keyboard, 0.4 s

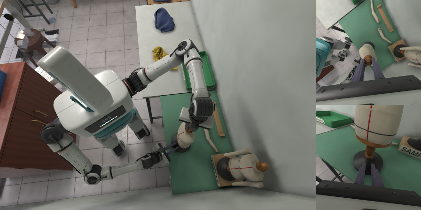R 97 1119 172, 69 58 44, 54 0 -84, 20. L 141 752 203, 0 100 0, 95 0 -32, 26. Base. Camera 1950, -2 92 40, 100 2 0

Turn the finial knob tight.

L> e47 x9
